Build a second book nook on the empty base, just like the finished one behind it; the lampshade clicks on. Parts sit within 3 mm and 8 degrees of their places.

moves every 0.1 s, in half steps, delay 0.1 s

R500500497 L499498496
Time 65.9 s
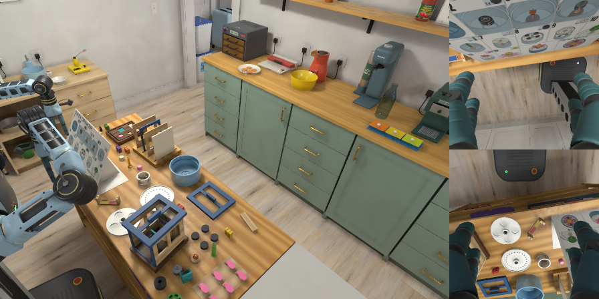C539 R346683452500600500446500584112t519434631i519566631m481566631r481434631e394653398 L309697537500600500554500416111t519566631i519434631m481434631r481566631e236654518

R500494497 L499492496
R500480497e499482501 L500480497e501482501
R499460496e499464501 L499462499e501464501
R499444496e499448501 L499444499e501448501
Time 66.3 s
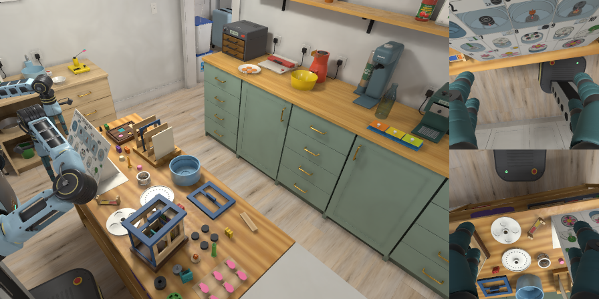C539 R346681453500600500446500584112t519434631i519566631m481566631r481434631e394653398 L310696537500600500554500416111t519566631i519434631m481434631r481566631e236654518

R499436496e499442501 L499434496e501442501
R499436496e499440501 L499434496e503442500
R500444497e499444501 L499444496e501444501
R500462497e503454500 L500460497e499454501
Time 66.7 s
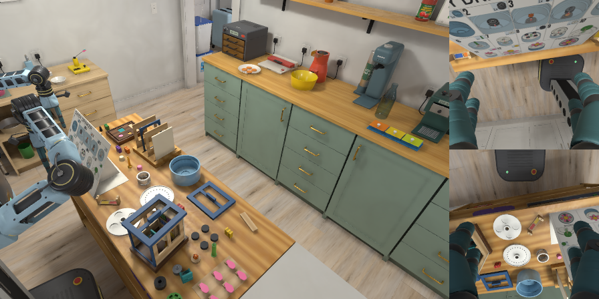C539 R346670452500600500446500584112t519434631i519566631m481566631r481434631e393641398 L309684537500600500554500416111t519566631i519434631m481434631r481566631e236642518

hold
hold
hold
hold
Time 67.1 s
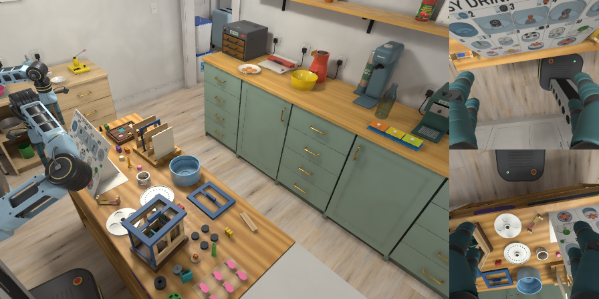C539 R346668452500600500446500584112t519434631i519566631m481566631r481434631e394638398 L310682537500600500554500416111t519566631i519434631m481434631r481566631e236639518

L497498497
L497500497499496499500
R497498497 L496502498496490496500e494516503
L497506500493482493500e493530507
L500510500489476491500e493546513
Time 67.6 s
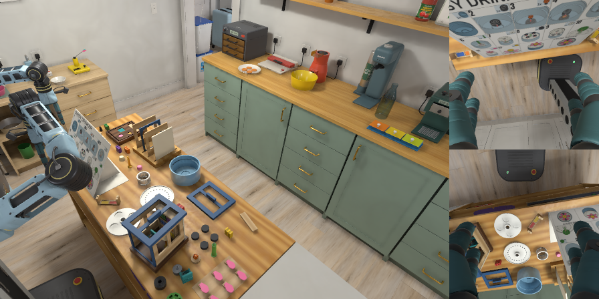C539 R346668452500600500446500584112t519434631i519566631m481566631r481434631e394638398 L309682537501600498557498418111t519566631i519434631m481434631r481566631e235641519

L504516499485470490500e497556517
L513518493481468488500e505568523
L526520487479466489500e516574529
L542518480478468491500e530574535
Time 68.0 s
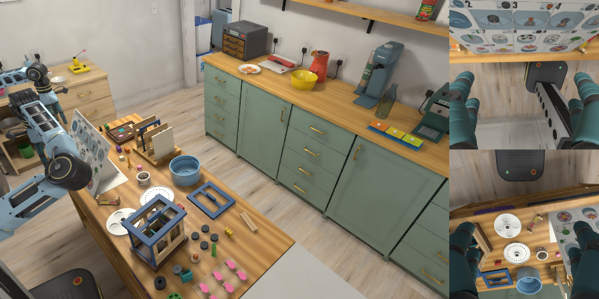C539 R346668453500600500446500584112t519434631i519566631m481566631r481434631e394638398 L310685537508599491568489428111t519566631i519434631m481434631r481566631e235648520

L556514472479470495500e550568538
L569506465482474501500e567562542
Re500496500 L575496460489478505500e581542542
Re499496499 L578486454494480508500e588520538
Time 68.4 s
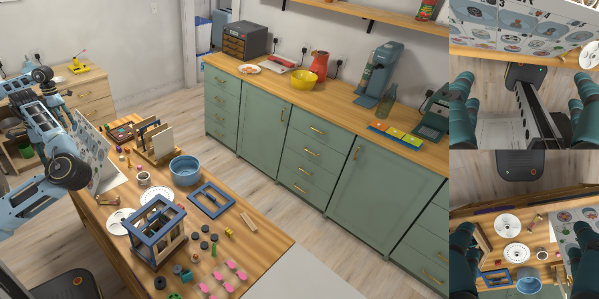C539 R346668453500600500446500584112t519434631i519566631m481566631r481434631e394638398 L318687533513597481579478443111t519566631i519434631m481434631r481566631e241659526

Re499500499 L575476454504482513500e591496532
L569468457511484514500e593478525
L561462462518484516500e583460518
L550462469522484515500e573450511
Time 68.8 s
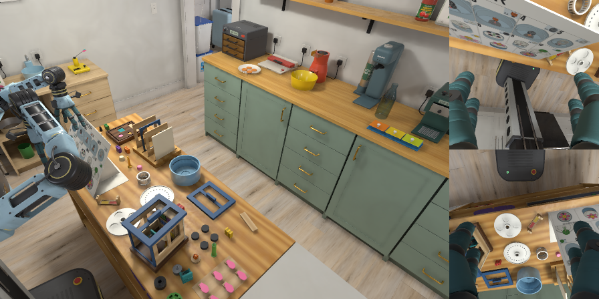C539 R346668453500600500446500584112t519434631i519566631m481566631r481434631e393637398 L331685527509598481586483452111t519566631i519434631m481434631r481566631e256661532

L538462476524484513500e559450505
L526466481522486509500e547454500
L517472486518488508500e531464498
L510480493513490505500e523476498
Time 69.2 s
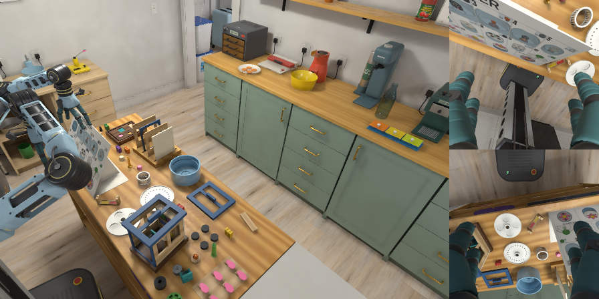C539 R346668452500600500446500584112t519434631i519566631m481566631r481434631e393637398 L338679523502600494591496459111t519566631i519434631m481434631r481566631e267653534

L506490495e514484498
L502496496503498500500e504494499
hold
hold
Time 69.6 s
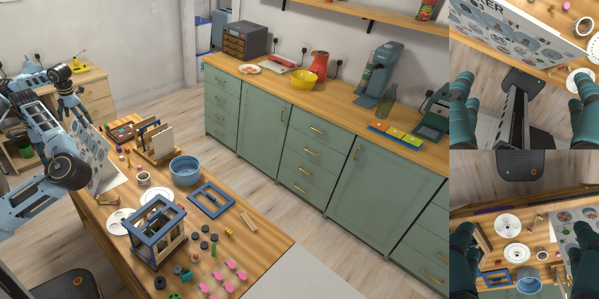C539 R346668453500600500446500584112t519434631i519566631m481566631r481434631e393637398 L340677522500600500593500463111t519566631i519434631m481434631r481566631e270650533

hold
L500498497
hold
R504512499500512500500
R510530505500526500500
R519558512500550500500
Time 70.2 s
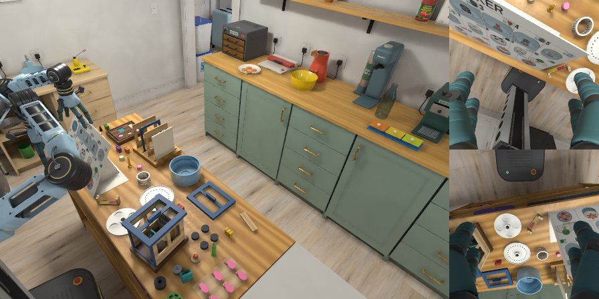C539 R346668453500600500447500585112t519434631i519566631m481566631r481434631e393637398 L340677522500600500593500462111t519566631i519434631m481434631r481566631e270650533

R526580519500568500500
R532598525501584499500
R533608529501590499500
R533608529501590499500
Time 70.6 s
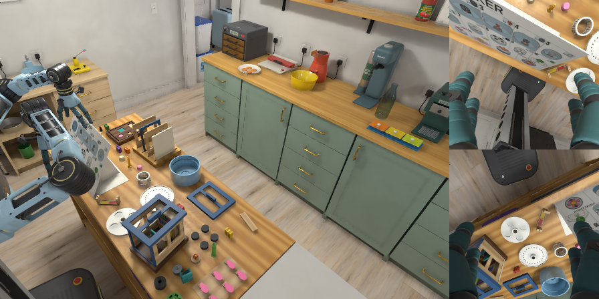C539 R350680456500600499478501598112t519434631i519566631m481566631r481434631e396641397 L340677522500600500593500462111t519566631i519434631m481434631r481566631e270650533

R529602528503584500500
R525586523503572500500
R521574519503560500500
R518564516500550500500
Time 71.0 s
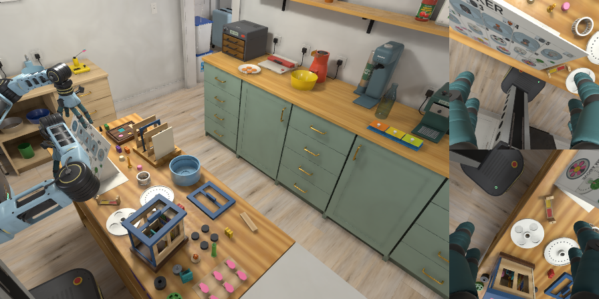C539 R355697461500600500527500596112t519434631i519566631m481566631r481434631e397647398 L340677522500600500593500462111t519566631i519434631m481434631r481566631e269650533

R517560515500546500500
R515558516500546500500
R516562517501548499500
R518574522501556499500
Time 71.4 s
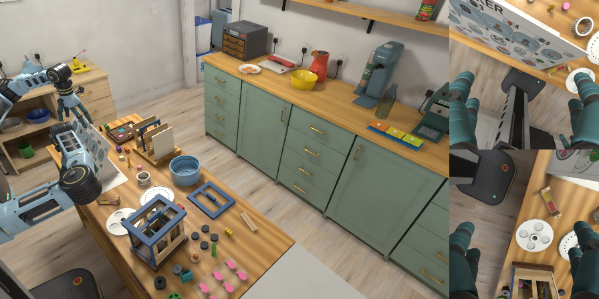C539 R358708464499600499553501585112t519434631i519566631m481566631r481434631e397651399 L340677522500600500593500462111t519566631i519434631m481434631r481566631e269650533

R522588526501566499500
R525604532501578499500
R529616536503588500500
R527622538503590500500
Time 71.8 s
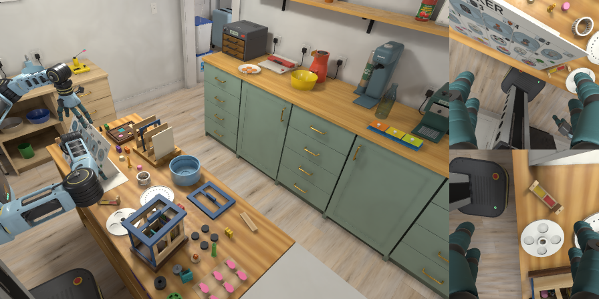C539 R362722469500600499580501560112t519434631i519566631m481566631r481434631e397657402 L340677522500600500593500462111t519566631i519434631m481434631r481566631e270650533

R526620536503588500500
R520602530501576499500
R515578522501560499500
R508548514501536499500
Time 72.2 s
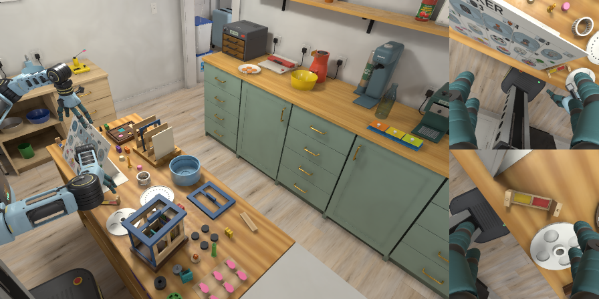C539 R366741475499600499599501514112t519434631i519566631m481566631r481434631e394668407 L340677522500600500593500462111t519566631i519434631m481434631r481566631e270650533

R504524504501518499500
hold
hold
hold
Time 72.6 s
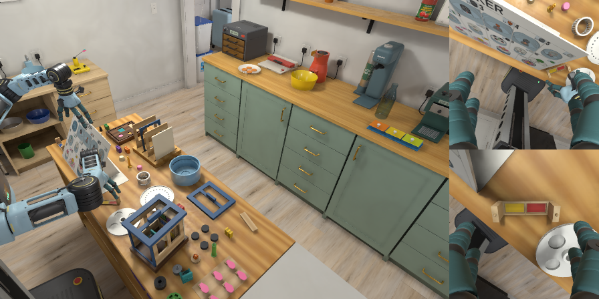C539 R367748477500600500600500498112t519434631i519566631m481566631r481434631e392671408 L340677522500600500593500462111t519566631i519434631m481434631r481566631e270650533

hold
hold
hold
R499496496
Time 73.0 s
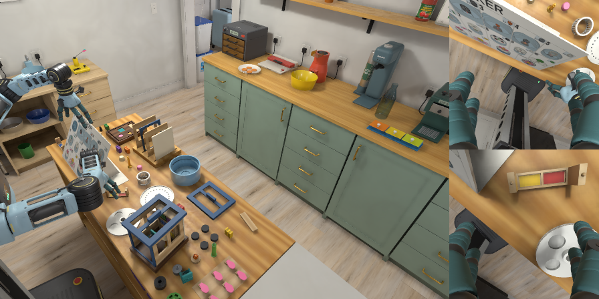C539 R367748477500600500600500498112t519434631i519566631m481566631r481434631e392671408 L340677522500600500593500462111t519566631i519434631m481434631r481566631e270650533

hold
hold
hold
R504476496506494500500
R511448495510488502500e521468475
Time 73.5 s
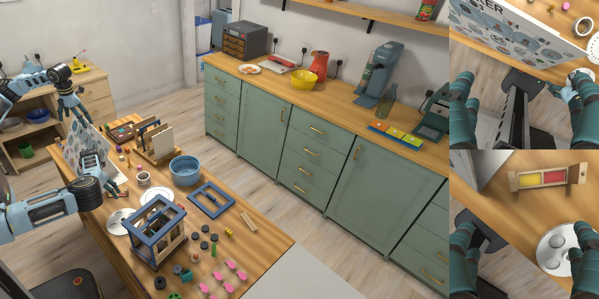C539 R367747477500600500600500498112t519434631i519566631m481566631r481434631e393670408 L340677522500600500593500462111t519566631i519434631m481434631r481566631e270650533

R520410495518476502500
R524388494523470501500
R521390496520472501500
R517412498514480500500
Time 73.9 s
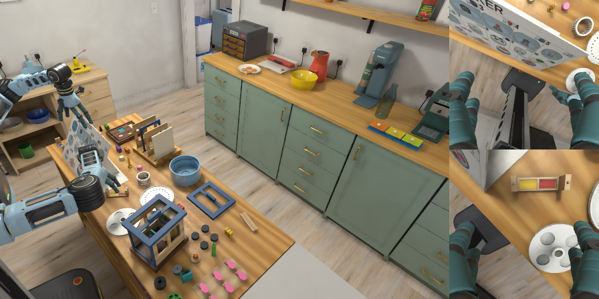C539 R370736477499600508600500509112t519434631i519566631m481566631r481434631e397664402 L340677522500600500593500462111t519566631i519434631m481434631r481566631e270650533

R510446499
hold
hold
hold
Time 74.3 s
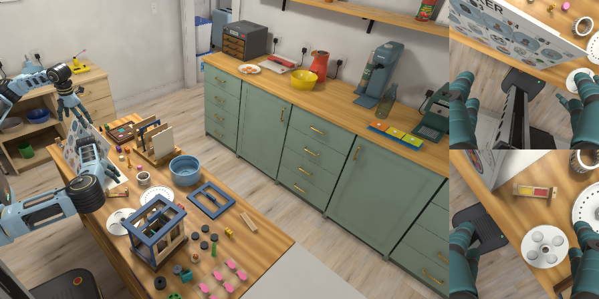C539 R372724477498599514598500518112t519434631i519566631m481566631r481434631e399659398 L340677522500600500593500462111t519566631i519434631m481434631r481566631e270650533

hold
R499498496 B502504497
B506515490
B512529480
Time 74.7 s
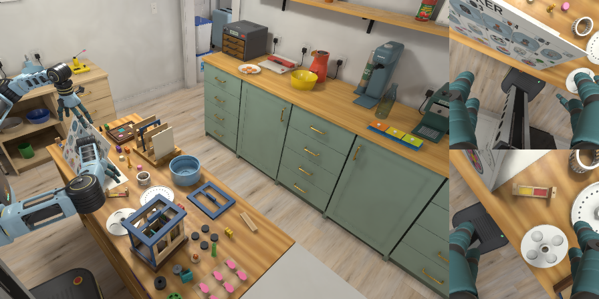C539 R372724477498599515599500517112t519434631i519566631m481566631r481434631e399659398 L340676522500600500592500462111t519566631i519434631m481434631r481566631e270650534

B517540472
B519542471
B516536475
B510522485
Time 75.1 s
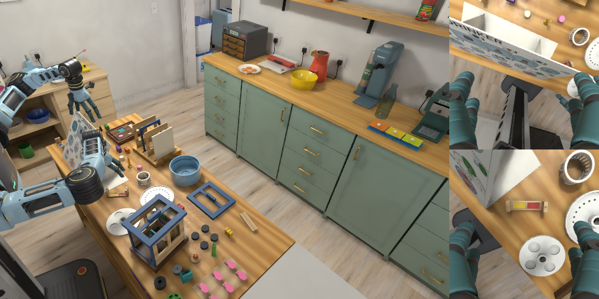C539 R375724489499599514600500510112t519434631i519566631m481566631r481434631e395659406 L346677537500600499589500455111t519566631i519434631m481434631r481566631e276650550

hold
hold
hold
hold
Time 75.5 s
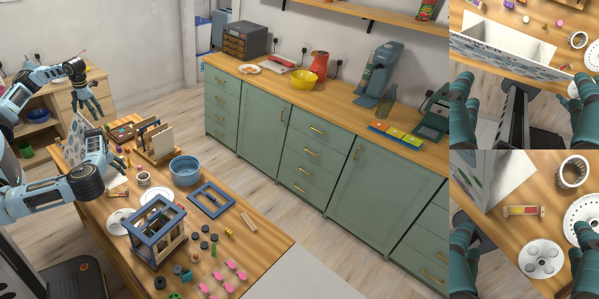C539 R376724490499599515600500508112t519434631i519566631m481566631r481434631e395659408 L348676538500600500588500453111t519566631i519434631m481434631r481566631e280650557

hold
hold
hold
hold
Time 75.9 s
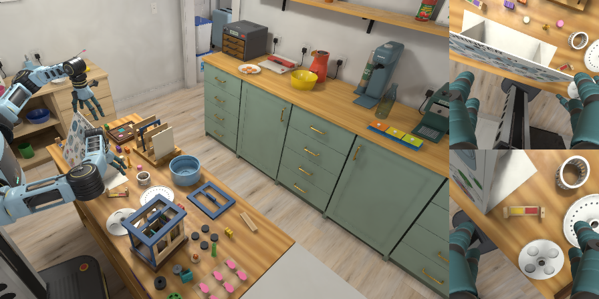C539 R376724491499599514600500508112t519434631i519566631m481566631r481434631e395659409 L348677540500600499588500453111t519566631i519434631m481434631r481566631e279650557

hold
hold
hold
R506524490
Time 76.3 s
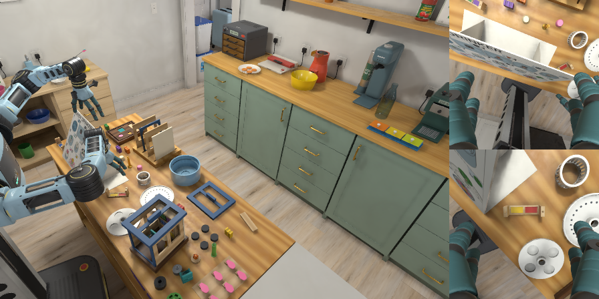C539 R376724491499599514600500508112t519434631i519566631m481566631r481434631e395659409 L348677539500600500588500453111t519566631i519434631m481434631r481566631e279650557

R513552479
R511592481
R504618490
R495614503
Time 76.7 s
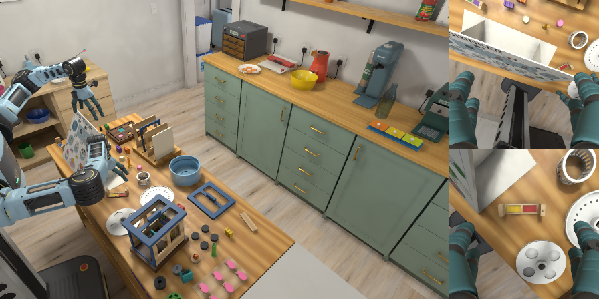C539 R377734489499599514600500508112t519434631i519566631m481566631r481434631e395663408 L348677539500600500588500453111t519566631i519434631m481434631r481566631e279650557

R487592512
R488556511
hold
hold
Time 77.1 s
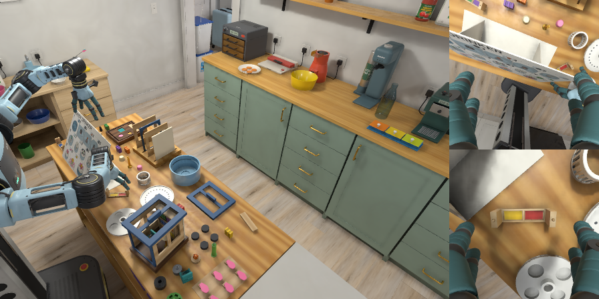C539 R376748491499599514600500508112t519434631i519566631m481566631r481434631e393671411 L348677539500600500588500453111t519566631i519434631m481434631r481566631e279650557

hold
hold
hold
R497518497
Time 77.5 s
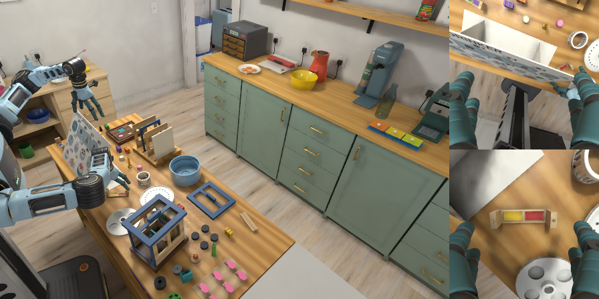C539 R376749491499599514600500508112t519434631i519566631m481566631r481434631e393672411 L348677539500600500588500453111t519566631i519434631m481434631r481566631e279650557

R498536496
R498550496
R498550496
R497544497500500500500
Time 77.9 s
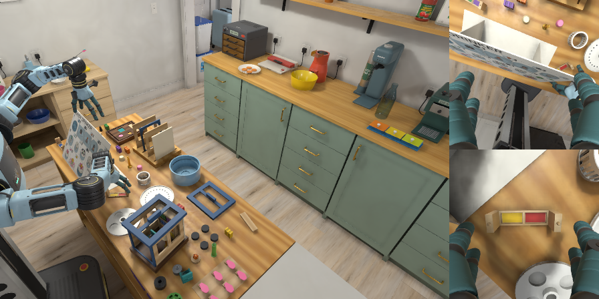C539 R376755490499599514600500508112t519434631i519566631m481566631r481434631e393674412 L348677539500600500588500453111t519566631i519434631m481434631r481566631e279650557

R500534497
R500520497
hold
hold
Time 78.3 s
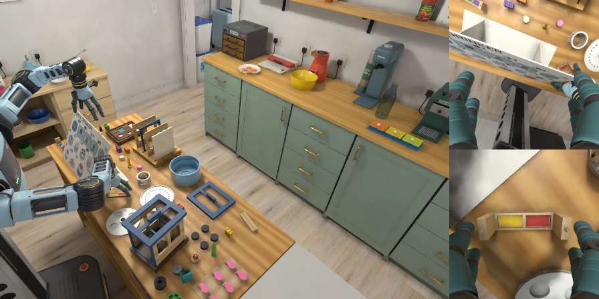C539 R376760490499599514600500508112t519434631i519566631m481566631r481434631e392677413 L348677539500600500588500453111t519566631i519434631m481434631r481566631e279650557

hold
Rt500505500i500500499
hold
Rt500506500
Rt500508500i500498500
Rt500506500i500497500
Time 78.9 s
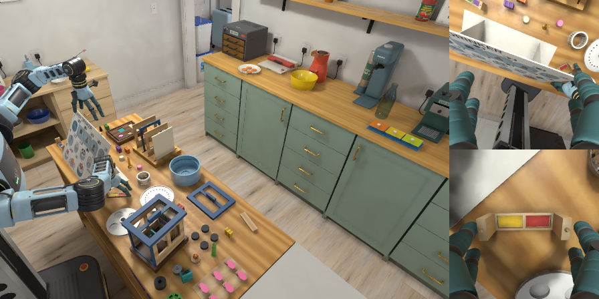C539 R376760491499599514600500508109t519440631i519566630m481566631r481434631e392677413 L348677539500600500588500453111t519566631i519434631m481434631r481566631e279650557

Ri500496500
Rt500502500i500496500
Ri500495501
Rt500503500i500493501
Rt500504500i500491502
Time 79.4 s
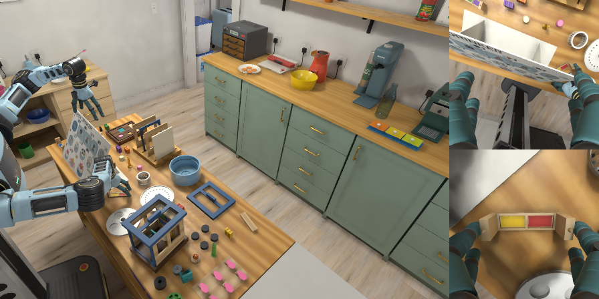C539 R376760490499599514600500508101t519445631i519562630m481566631r481434631e392677413 L348677539500600500588500453111t519566631i519434631m481434631r481566631e279650557

Rt500505500i500491502
Rt500506500
Rt500507501
hold
R500486497500502500500
R501460496499506502500
